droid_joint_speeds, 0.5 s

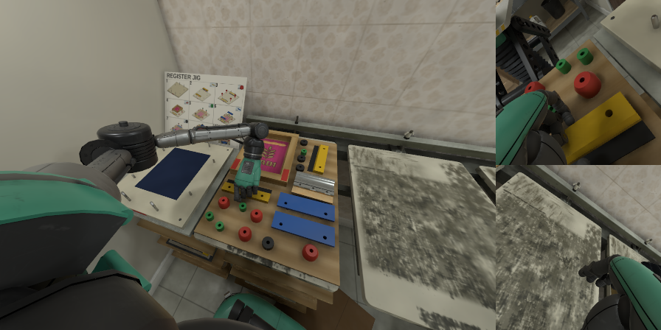R joints 15 42 14 125 44 -95 14, 450 -326 959, 1 0 -100, 100 0 1, 96, tips 15 -12 123, 21 106 124, 4 106 125, -13 107 122, -28 104 102. L joints 77 50 -85 86 104 -104 -132, 400 271 806, 0 0 -100, 99 17 0, 27, tips 16 -18 106, 16 -77 107, 6 -43 74, -10 -40 66, -22 -39 60. Torso joints 231. Base. Head 30 38. Camera 117 70 1287, 60 38 -70, 50 -87 -4

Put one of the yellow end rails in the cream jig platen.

[-0.01, 0.00, 0.01, 0.00, 0.00, 0.00, 0.00, 0.00, 0.000, 0.000, 0.000, 0.000, 0.000, 0.000, 0.000, 0.000, 0.000, 0.000, 0.000, 0.000, 0.000, 0.000, 0.000, 0.01, 0.01, 0.01, 0.03, 0.02, -0.02, 0.02, 0.71, 0.000, 0.000, 0.000, 0.000, 0.000, 0.000, 0.000, 0.000, 0.000, 0.000, 0.000, 0.000, 0.000, 0.000, 0.000, 0.000, 0.000, 0.000, 0.000, 0.00, 0.00]
